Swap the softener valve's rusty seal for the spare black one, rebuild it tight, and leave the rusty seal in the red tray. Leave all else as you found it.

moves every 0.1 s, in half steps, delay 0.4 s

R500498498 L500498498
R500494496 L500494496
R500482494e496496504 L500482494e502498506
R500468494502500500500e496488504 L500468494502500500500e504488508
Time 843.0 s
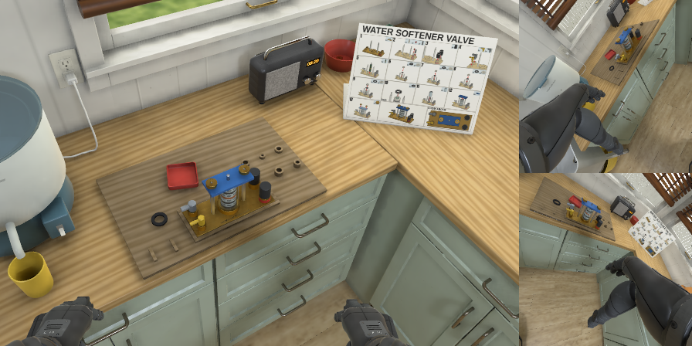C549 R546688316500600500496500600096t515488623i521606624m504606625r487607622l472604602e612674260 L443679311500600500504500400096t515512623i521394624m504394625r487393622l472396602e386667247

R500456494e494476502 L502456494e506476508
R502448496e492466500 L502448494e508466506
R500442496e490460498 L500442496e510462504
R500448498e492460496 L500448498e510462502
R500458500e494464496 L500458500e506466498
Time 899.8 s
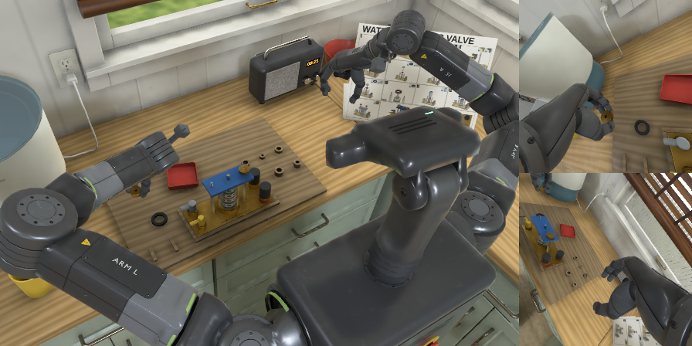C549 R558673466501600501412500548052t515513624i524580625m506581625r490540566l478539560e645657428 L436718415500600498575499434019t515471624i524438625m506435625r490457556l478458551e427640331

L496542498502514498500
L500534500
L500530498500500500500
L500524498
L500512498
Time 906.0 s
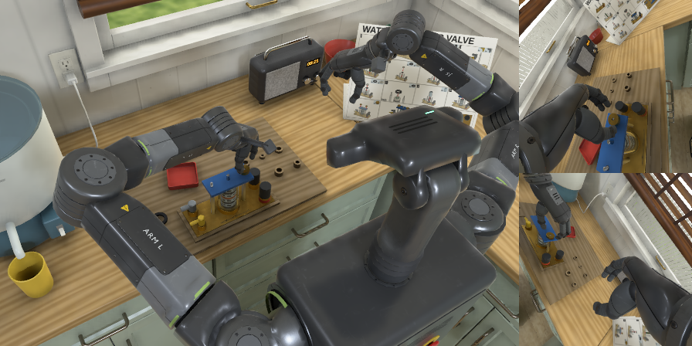C549 R558673466501600501412500548052t515513624i524580625m506581625r490540566l478539560e645657428 L501705436500600500463500407038t515480624i524426625m506427626r490460566l479461560e443635356

L500516496t500497500i500503500m500503500r499500500l501500500
Lt500494499i500502500m500503499
Lt501486497i499506499m500507498r500499498l500499498
L500498496t502476493i499512498m500512496r500500497l500500497
Lt502479494i499510498m500510497l501500497
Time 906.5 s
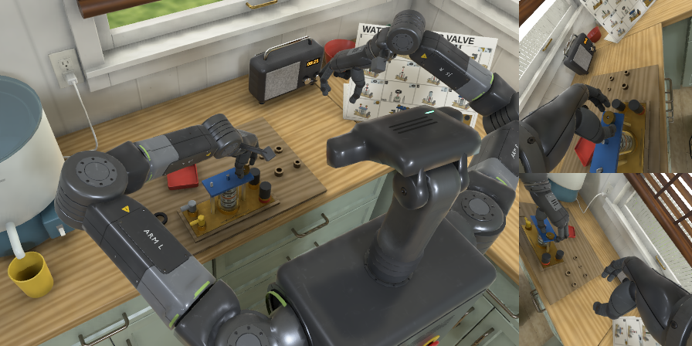C549 R558673466501600501412500548052t515513624i524580625m506581625r490540566l478539560e645657428 L501711436500600500462500407030t515475624i524429625m506431625r490460566l479461559e442639357

Lt502477491i499508497m500511496r500500497l501499498
L502498500500486500500i499508497r500500497l501499498
L502496500500468500500t502474490i499510497m499513495l500500498
L500496498500458500500m499513496r500500497l500500498
L500496498500454500500l500500498
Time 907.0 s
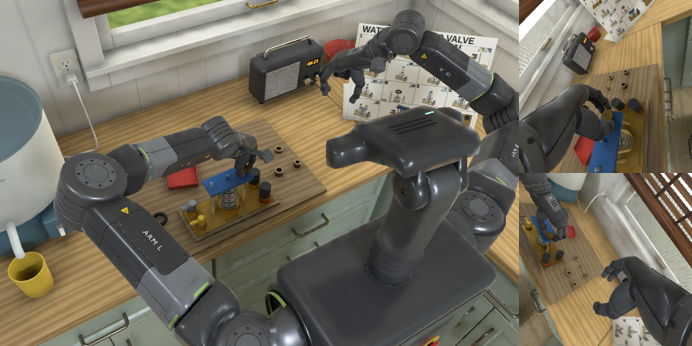C549 R558673466501600501412500548052t515513624i524580625m506581625r490540566l478539560e645657428 L501711436500600500462500407020t516470623i523435624m506435624r490460563l479461556e442639357

L500496500500452500500r500499497l500499498
L500498500502454500500
L500498498502454500500
L500498498500454500500t504474490m500512495r500499499l500499498
L500498500500466500500
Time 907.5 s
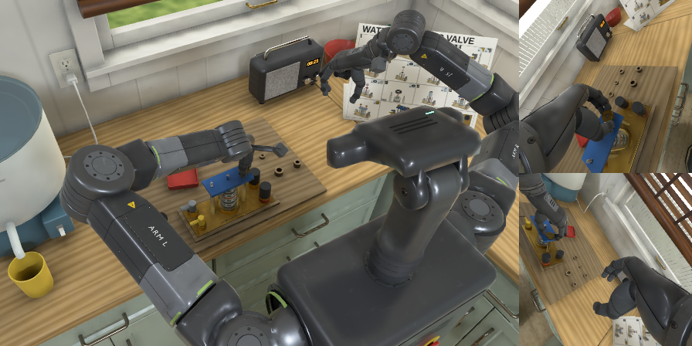C549 R558673466501600501412500548052t515513624i524580625m506581625r490540566l478539560e645657428 L501711436500600500501500400019t515470623i524436624m506436624r490460558l479460553e446636359

L500498498500484500500
Lr499499499
hold
L500498498500498500500
L500498498500470502500t504477492i498508498m499511495r500499499
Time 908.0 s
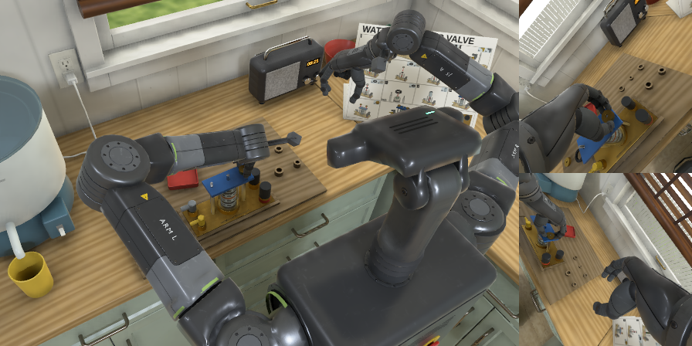C549 R558673466501600501412500548052t515513624i524580625m506581625r490540566l478539560e645657428 L501711436500600500527500404019t515470623i524436624m506436624r490459557l478459551e450635363

L500498500500430502500t504478492i498507498e555490540
L500498500500404500500t503479493m500510496
L500498500502398500500i499507498
L500498500502394500500
L500498500500396500500t503480493e560564548
L500498500500396500500e549596544
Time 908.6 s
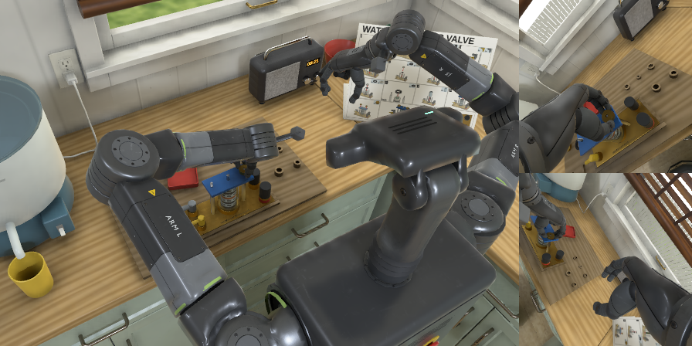C549 R558673466501600501412500548052t515513624i524580625m506581625r490540566l478539560e645657428 L501711436500600500563500423019t516470623i523435624m505436624r490457556l478458551e459634370

Re500504498 L498498498500394500500e553586536
L498498498500394500500t504481494
Re502500500 L500500498500396500500t503482494i499506498m500510496e571514524
L500500496500396500500t501492498i500503499m500504498e577490517
Re504496498 L498498496500398500500t499500500i500501500m500500501e576484513
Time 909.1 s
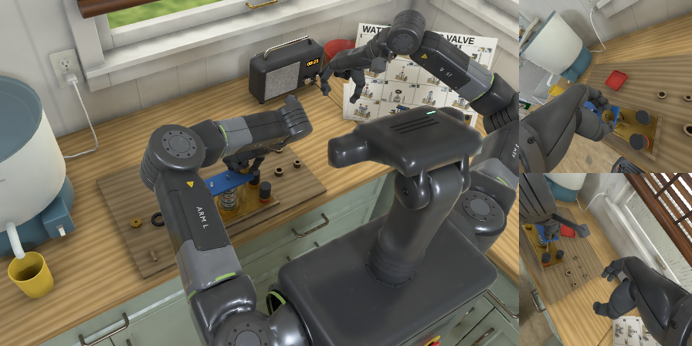C549 R558673466501600501412500548052t515513624i524580625m506581625r490540566l478539560e644657429 L501711436500600501600500496019t515470623i523435624m506435625r490457556l478458550e474649381

L498498498500458500500t499501500i500499500m500499500
L498498496500544498500t500501500i499498500m500498500e474498495
L498500494500600498500t500502500i499498500m500498500e430510486
L498498496502614500500t500503500i500497500m500497500e421516483
L500496498502616500500t500503500e425508478
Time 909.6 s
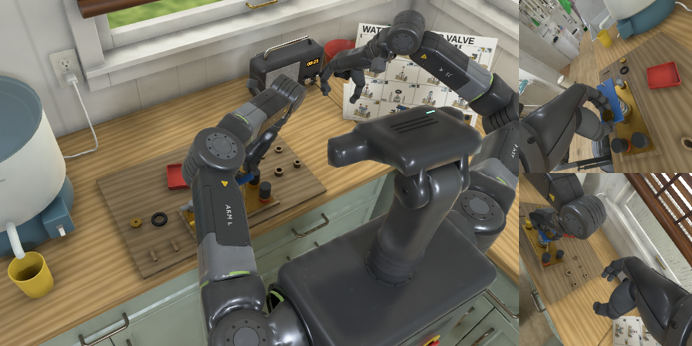C549 R558673466501600501412500548052t515513624i524580625m506581625r490540566l478539560e645657428 L501711436499600500565501576022t515471624i524434625m506434625r490457556l478458550e490649385

L500498498500614500500t500502500i500499500
L500494498500614500500t500502500i500501500m500499500r500501502l500501502
L500496496500614500500t500502500i500500501m500499500r500501504l500501503e421484457
L500498496500614500500i500499501r500503505l501502506
L498500496500616500500t500501501m500500501r500502509l501502508
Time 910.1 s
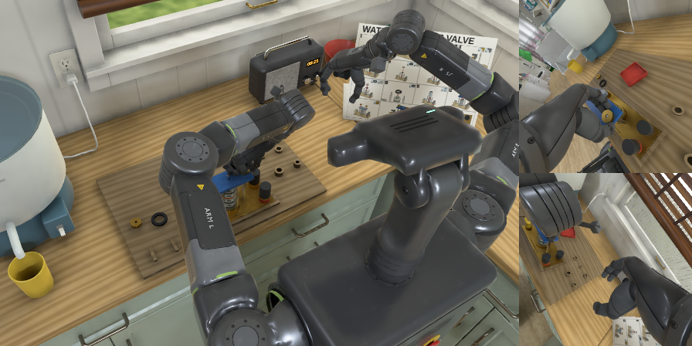C549 R558673466501600501412500548052t515513624i524580625m506581625r490540566l478539560e645656428 L501711436500600500599500487029t515475624i523430625m506431625r490457556l478458550e470650379

L498498496500614500500t500497501i500505500m500504501r500501507l501501506
L498498496500614500500
L498498496500606498500t500495500i500505500m500506500
L498498498500592498500t500495500i500504500m500505500e463498459
L498500498500578498500t500499500i500501500m500502499
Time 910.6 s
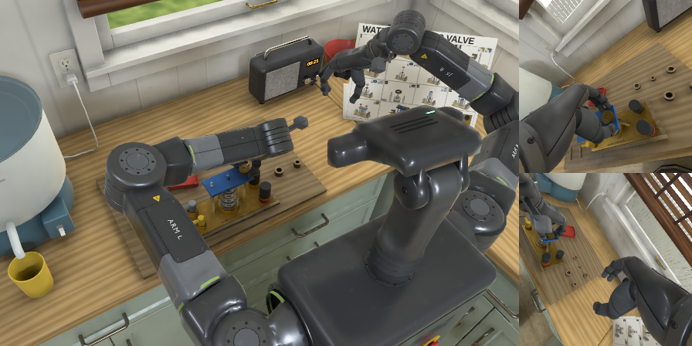C549 R558673466501600501412500548052t515513624i524580625m506581625r490540566l478539560e645657428 L501711436499600500548500412032t515477624i523430626m506430625r490460564l479461558e449647366

L500498498500520498500t501492498i500505499m500504498r500500499l500500499e492518494
L500498498500454498500t501483495i499508497m500508496r500500497l500500497
L500498498502414498500t502477492i498511496m499511495l501500497
L500498498502396500500t503479493r500500497
L500496500500386500500t504478493i498511497m499512496r500500497l501499497
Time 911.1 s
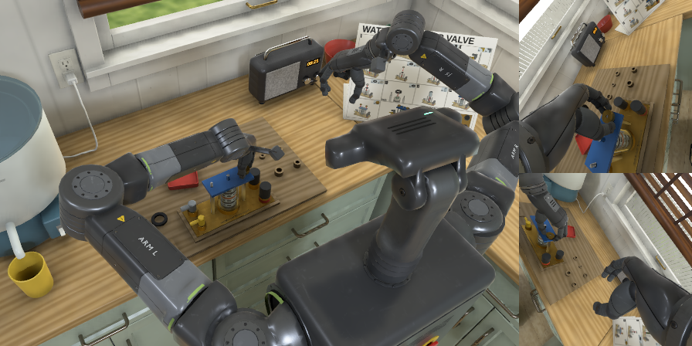C549 R558673466501600501412500548052t515513624i524580625m506581625r490540566l478539560e645657428 L501711436499600500469500405023t515473625i524435626m506435626r490460566l479461560e440648357

L500496500500382500500i499512497
L498496500502380500500r500500497
L500496498502382502500r500499497l500500498
L500496498500382502500
L500496498500380500500r500499497l500500498
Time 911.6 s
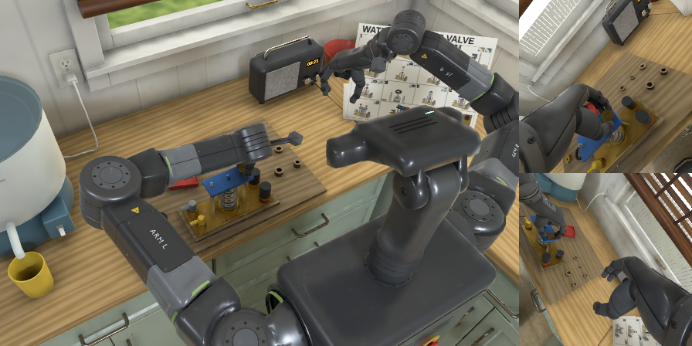C549 R558673466501600501412500548052t515513624i524580625m506581625r490540566l478539560e645657428 L501711436500600500548500412019t514470624i523436625m505436625r490460562l479460556e452648369

L500496498500382500500t503479493i498510497m500510496l500499498
L500498498500384500500e585504533
Re502500498 L500498496500382500500t502488497i498506498m500506498e591480525
L500498496500382500500t500498500i500501500m500501500r500500501l500501501e591474521
L500496496500416500500t500501500i500499500m500499500e566484514
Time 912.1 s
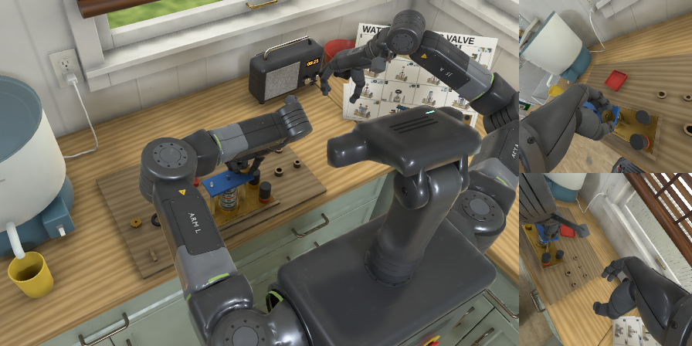C549 R558673466501600501412500548052t515513624i524580625m506581625r490540566l478539560e645657428 L501711436500600501600500497019t514470624i525437625m505436626r490459558l479460553e473653381

L500496496500504500500t500501500i500499500m500498500e504494500
L500498496500580500500t500502500i500499500m500498500e450506490
L500498496500612500500t500503500i500498500m500498500e427514484
L500496498500614500500t500506500i500494500m500494500r500500502l501500502e427504478
L500498498500614500500t501504500i499494499m500496499r500500504l501501504e423502473
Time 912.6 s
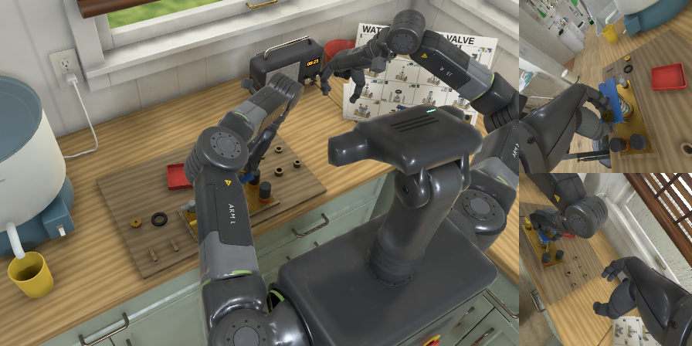C549 R558673466501600501412500548052t515513624i524580625m506581625r490540566l478539560e645656428 L501711436499600500566500575022t514472624i525435626m506434626r490459558l478460552e488649385

L500496498502616500500i499496500r500501503l500501503
L500498496500614500500i499499500r500500502
L498498494500614500500m501500500r500500502l500500502e420484453
L498498496500614500500r500500502
L498498496500614500500t500495500i500506500m501504500r500500504l501500503
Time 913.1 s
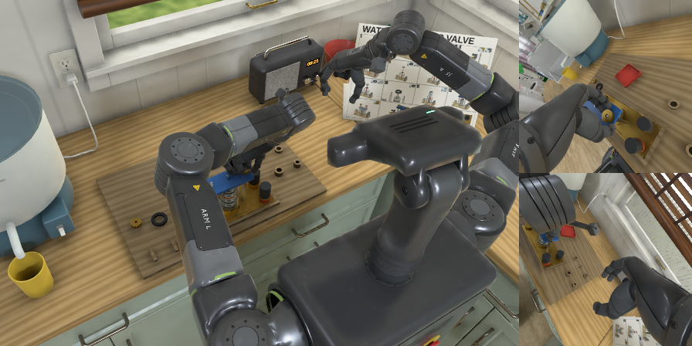C549 R558673466501600501412500548052t515513624i524580625m506581625r490540566l478539560e645656428 L501711436500600500599500485033t515477625i524429625m506429625r490459561l479461555e467649378

L498496496500616500500m500505500
L498498496500610500500t500495500i500506500m500505500
L498498498500598498500t500495500i500505500m500505500l500500501e456500455
L498500498498588498500t500499500i500502500m500501500
L498498498500546498500t500491497i499506498m500504498r500500499l500500499e483510483
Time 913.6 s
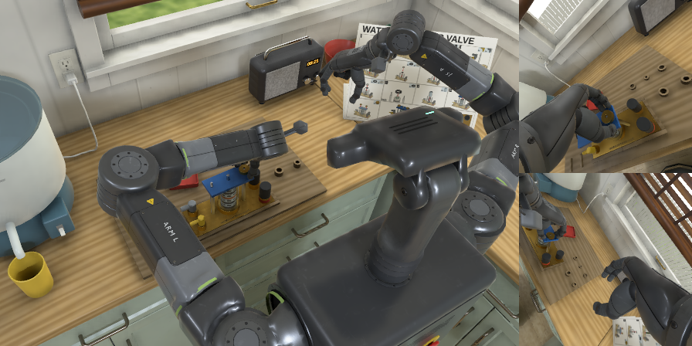C549 R558673466501600501412500548052t515513624i524580625m506581625r490540566l478539560e645657428 L501711436499600500537500407029t515475624i524431626m507431625r490460565l479461558e446647364

L498500498502480498500t501482494i499509497m499508497r500500497l501500497e500522504
L500498498500428498500t502477492i499511496m499510496
L500496500500402498500t502479493r500500497l501500497
L500498500502390500500t503479493i498512496m500511496r500500497l500500497
L498496500502384502500i498511497
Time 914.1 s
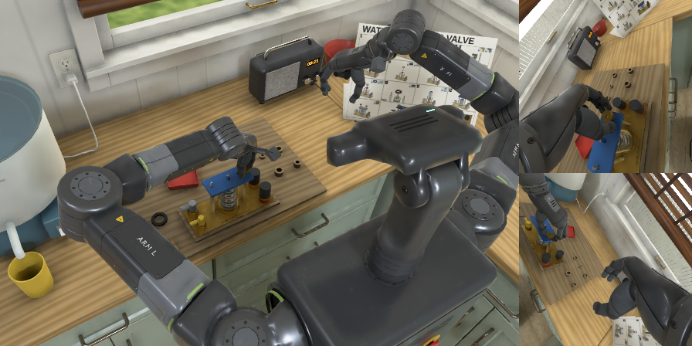C549 R558674466501600501412500548052t515513624i524580625m506581625r490540566l478539560e645657428 L501711436499600500472500404021t515472624i524436626m506435625r490459565l479461559e440649357

L498496500500384500500m500510496r499500497l500500498
L498496498500384500500r499500497l500499498
L500498498500384500500
L500498498500384500500r500499497l500499498e592512549
L500496498498382500500
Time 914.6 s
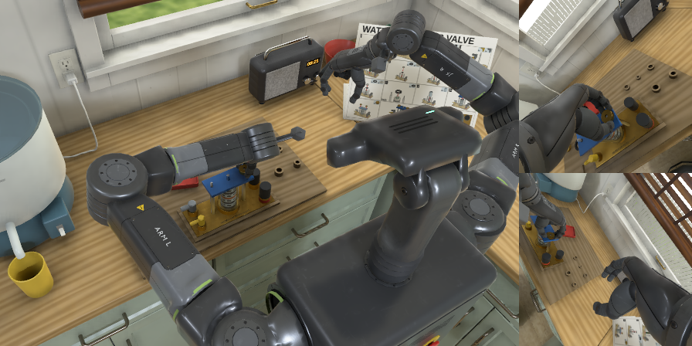C549 R558673466501600501412500548052t515513624i524580625m506581625r490540566l478539560e645656428 L501711436500600501559501420019t514471624i524437625m506435625r491460561l479461555e455649371

L500496496498382500500e585512535
Re502504500 L500498496498384500500t504482495i498508497m500508497r500499499l500499499e587494527
L500498496498384500500t501493498i499503499m500503499r500499500l500499500e591480521
L500498496500390500500t499500500i500499500m500499500r500500501l500500501e583486515
L500496496502426500500t499501500m500499500r500501501l500501501e554492508
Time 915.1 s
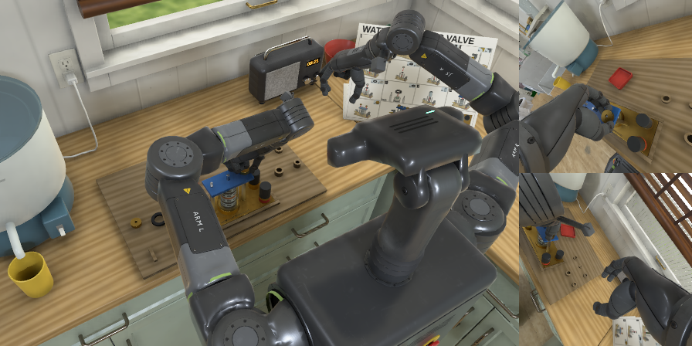C549 R558673466501600501412500548052t515513624i524580625m506581625r490540566l478539560e645657428 L501711436500600501600500510019t514470624i524437625m506435625r490459557l478460552e476653382

L500496496502470500500t499502500i500499500m500498500
L500498496t500503500i500499500m500498500
L500498496500500498500t500505500i500495500m500495500r500500501l501500501
Lt501504500i499493499m500496500r500500504l500500503
Lm500498500r500501504l501501503
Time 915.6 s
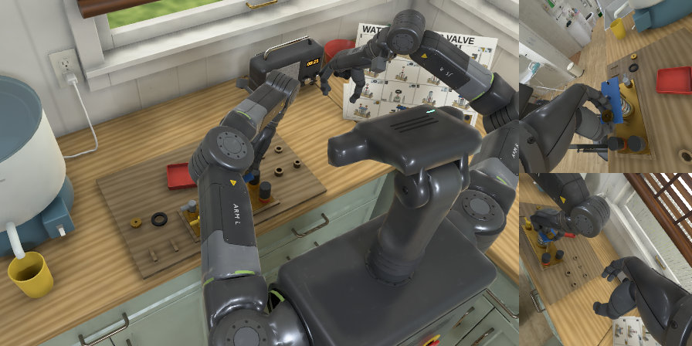C549 R558673466501600501412500548052t515513624i524580625m506581625r490540566l478539560e644657429 L501711436499600501558500582023t514472624i525435626m506433625r490459558l478460552e491649385

L498498496500506500500i499498500r500502503
L498498496500542500500r500501503l500500502e478502499
L498498496500584498500l500500502e448502492
L500498496500608498500i500501500r500500502e429506484
L500496496502614498500r500500502l501500502e421508479
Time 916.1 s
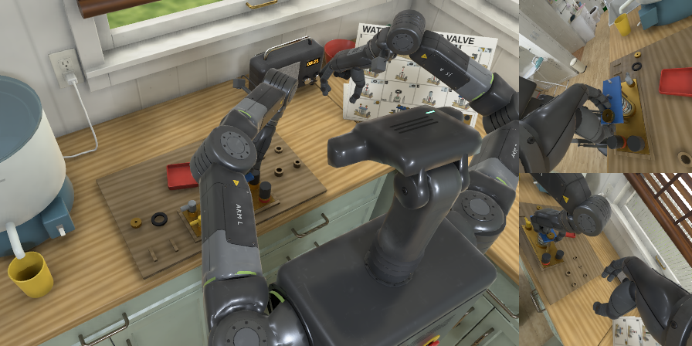C549 R558673466501600501412500548052t515513624i524580625m506581625r490540566l478539560e644657429 L501711436500600500558500582033t514477624i524428625m506429625r490460561l478461555e491649385

L502496498502616500500e423504475
L500496498502616500500r500499501l500500502
L500500496502614500500r500499501
L500498496502614500500l500500501e414492453
L500498496502614500500
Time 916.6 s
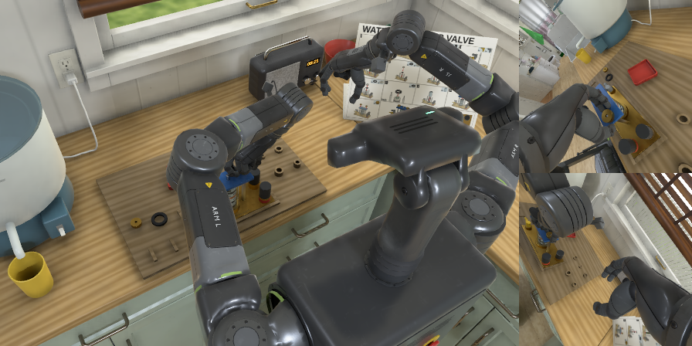C549 R558673466501600501412500548052t515513624i524580625m506581625r490540566l478539560e644657429 L501711436501600500599499515033t514477624i524429625m506429625r490461565l479461558e473650381

L498498496502616500500t501499500i500502500m500502500
L498498496502614500500t501496500i500505500m500505500
L498498496500612500500i500505500
L498500496500604500500t500496500i500505500m500505500e448502448
L498500498500592498500t500497500i500505500m500505500
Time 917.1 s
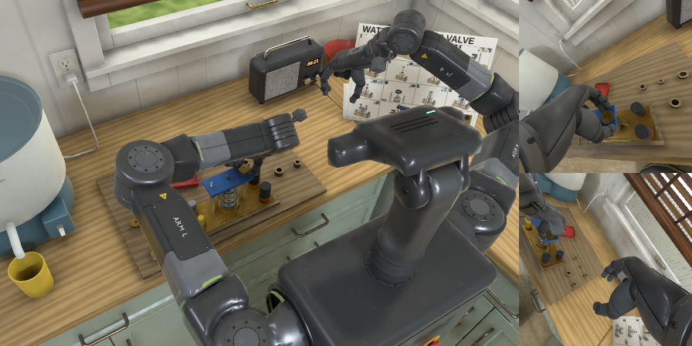C549 R558673466501600501412500548052t515513624i524580625m506581625r490540566l478539560e645657428 L501711436501600500562500422033t514477624i524429625m506429625r490460566l479461559e451647368

L498498498502568496500t500497500m500499500
L500496498502508496500t500496499i499502499m500502499e492518494
L500498498500448498500t501487496i499505498m500506497r500500497l500500498
L500498498498412500500t501485495i499506497m500508497l501500497
L500498500498396500500t502484495i499508498m499508497r500500497
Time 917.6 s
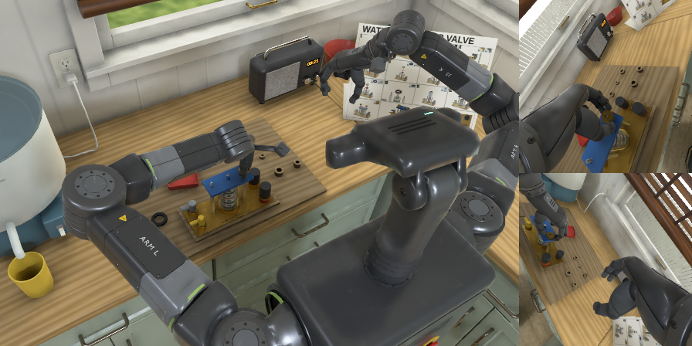C549 R558673466501600501412500548052t515513624i524580625m506581625r490540566l478539560e645657428 L501711436500600500471500404022t515473624i524436626m506435626r490460566l479461559e439648356

L500496500500386500500t502483495i499509498m499509497r500500497l501499497
L500496500500384500500t503481494i498509497m499510496r500500497
L500496498498384502500l500500498
L500496498498384502500t504479493i498510497m500511496r500500497l500500498
L500496498498384502500l500500498
